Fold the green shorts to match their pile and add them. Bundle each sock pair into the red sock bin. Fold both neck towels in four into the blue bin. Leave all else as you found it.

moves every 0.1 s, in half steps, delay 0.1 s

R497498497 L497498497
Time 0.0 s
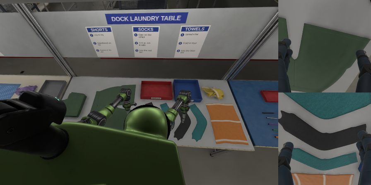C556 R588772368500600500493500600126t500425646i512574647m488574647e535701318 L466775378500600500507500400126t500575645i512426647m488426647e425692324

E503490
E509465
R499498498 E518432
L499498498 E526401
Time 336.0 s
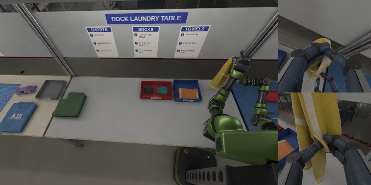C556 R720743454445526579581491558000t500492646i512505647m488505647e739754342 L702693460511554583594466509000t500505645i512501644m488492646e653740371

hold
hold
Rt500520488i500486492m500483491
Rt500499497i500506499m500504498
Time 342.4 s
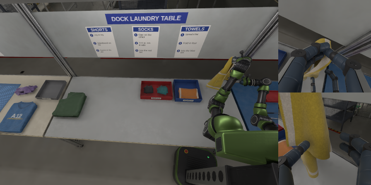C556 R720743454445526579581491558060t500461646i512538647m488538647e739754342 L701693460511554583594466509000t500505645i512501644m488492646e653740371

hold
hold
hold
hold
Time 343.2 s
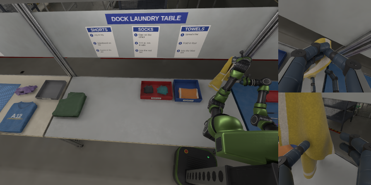C556 R720743454445526579581491558060t500461646i512538647m488538647e739754342 L701693460511554583594466509000t500505645i512501644m488492646e653740371

hold
hold
hold
hold
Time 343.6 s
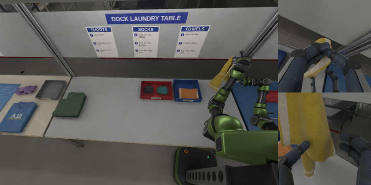C556 R720743454445526579581491558060t500461646i512538647m488538647e739754342 L701693460511554583594466509000t500505645i512501644m488492646e653740371

hold
hold
hold
hold
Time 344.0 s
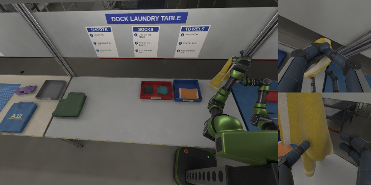C556 R720743454445526579581491558060t500461646i512538647m488538647e739754342 L701693460511554583594466509000t500505645i512501644m488492646e653740371

hold
hold
hold
hold
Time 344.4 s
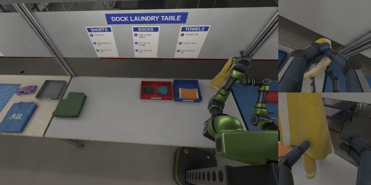C556 R720743454445526579581491558060t500461646i512538647m488538647e739754342 L701693460511554583594466509000t500505645i512501644m488492646e653740371

hold
hold
hold
hold
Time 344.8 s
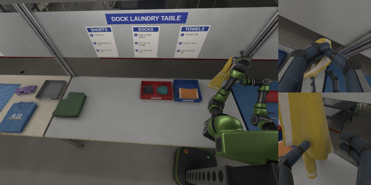C556 R720743454445526579581491558060t500461646i512538647m488538647e739754342 L701693460511554583594466509000t500505645i512501644m488492646e653740371

hold
hold
hold
hold
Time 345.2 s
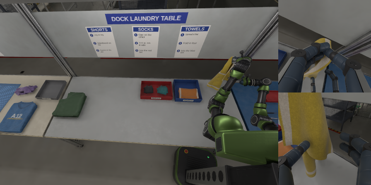C556 R720743454445526579581491558060t500461646i512538647m488538647e739754342 L701693460511554583594466509000t500505645i512501644m488492646e653740371

hold
hold
hold
hold
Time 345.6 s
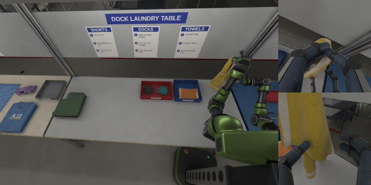C556 R720743454445526579581491558060t500461646i512538647m488538647e739754342 L701693460511554583594466509000t500505645i512501644m488492646e653740371

hold
hold
hold
hold
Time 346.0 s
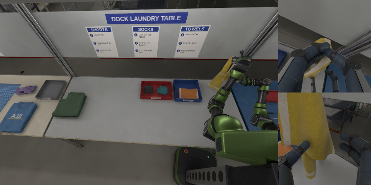C556 R720743454445526579581491558060t500461646i512538647m488538647e739754342 L701693460511554583594466509000t500505645i512501644m488492646e653740371

hold
hold
hold
hold
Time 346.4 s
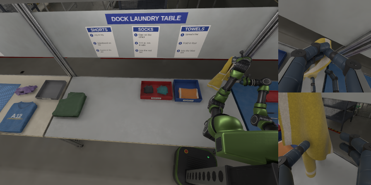C556 R720743454445526579581491558060t500461646i512538647m488538647e739754342 L701693460511554583594466509000t500505645i512501644m488492646e653740371

hold
hold
hold
hold
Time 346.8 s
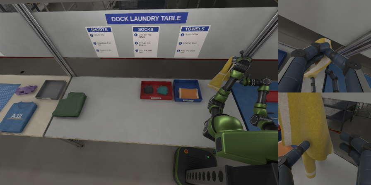C556 R720743454445526579581491558060t500461646i512538647m488538647e739754342 L701693460511554583594466509000t500505645i512501644m488492646e653740371

hold
hold
hold
hold
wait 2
